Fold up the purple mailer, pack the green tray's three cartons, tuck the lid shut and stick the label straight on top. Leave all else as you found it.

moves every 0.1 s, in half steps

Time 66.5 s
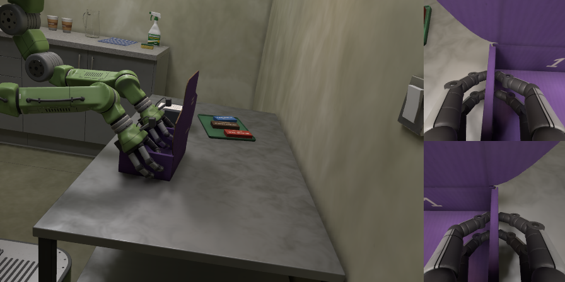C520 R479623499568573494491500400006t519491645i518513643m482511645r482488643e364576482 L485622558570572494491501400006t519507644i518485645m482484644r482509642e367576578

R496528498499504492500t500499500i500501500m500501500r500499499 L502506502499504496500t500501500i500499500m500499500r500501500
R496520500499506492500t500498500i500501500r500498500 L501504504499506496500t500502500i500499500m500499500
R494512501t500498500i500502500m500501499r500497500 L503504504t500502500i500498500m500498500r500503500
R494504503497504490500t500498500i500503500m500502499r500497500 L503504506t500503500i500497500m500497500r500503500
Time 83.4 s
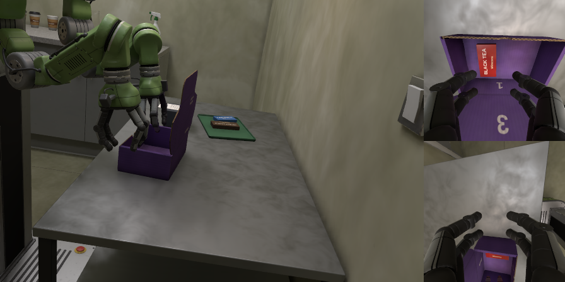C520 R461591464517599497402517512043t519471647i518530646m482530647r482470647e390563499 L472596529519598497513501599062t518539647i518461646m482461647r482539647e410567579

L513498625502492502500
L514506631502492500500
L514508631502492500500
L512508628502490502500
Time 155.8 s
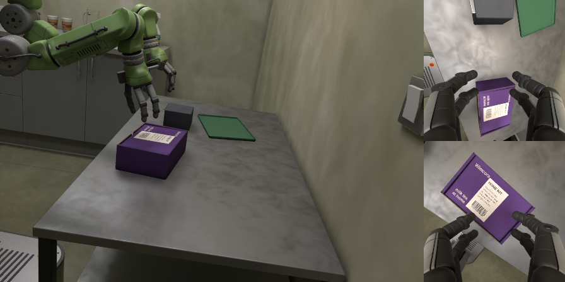C520 R462586518524596515553499415067t518458647i518541647m482541647r482459647e377555497 L467583586534594494593466484065t518541646i518460647m482460647r482540647e378561590

R479472397498522504500
R479472397498522504500
R478474401498522504500 Lr500501500
R481480425498516502500
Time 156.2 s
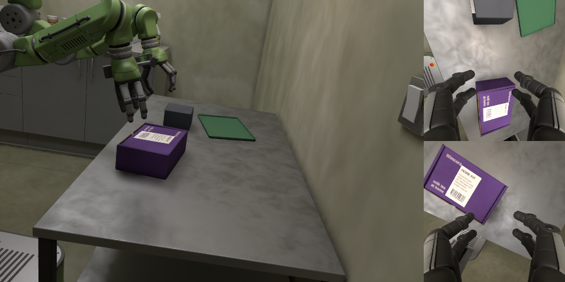C520 R458580497524596510539500408069t518457647i518542647m482542647r482457647e373552491 L467583586534594494593466484069t518543646i518457647m482457647r482542647e378561590

R488488454498510502500
R495494479
hold
hold
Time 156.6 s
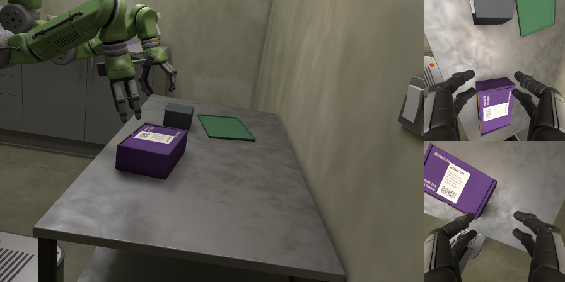C520 R457578490524597508535499406069t518457647i518542647m482542647r482457647e372551490 L467583586534594494593466484069t518543646i518457647m482457647r482543647e378561590

hold
hold
hold
R496498501
L496498500
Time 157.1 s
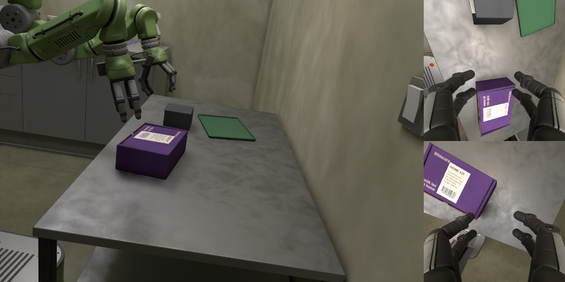C520 R457578490524597508535499406069t518457647i518542647m482542647r482457647e372551490 L467583586534594494593466484069t518543646i518457647m482457647r482543647e378561590

hold
hold
hold
hold
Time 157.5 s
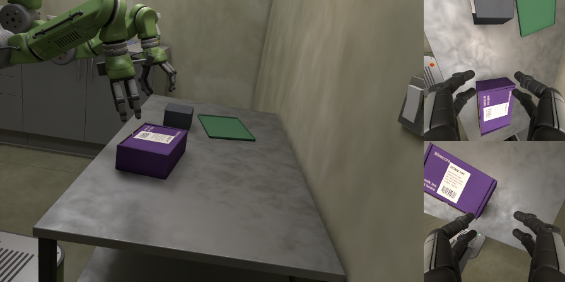C520 R457578491524597508535499406069t518457647i518542647m482542647r482457647e372551490 L467583586534594494593466484069t518543646i518457647m482457647r482543647e378561590

hold
hold
hold
hold
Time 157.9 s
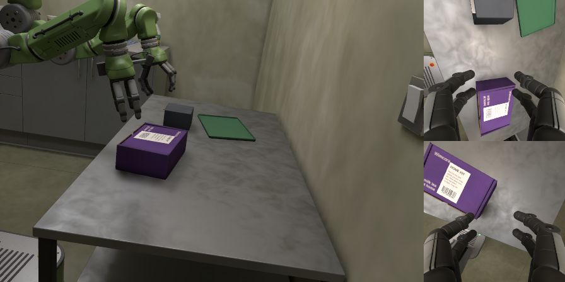C520 R457578491524597508535499406069t518457647i518542647m482542647r482457647e372551490 L467583586534594494593466484069t518543646i518457647m482457647r482543647e378561590

done
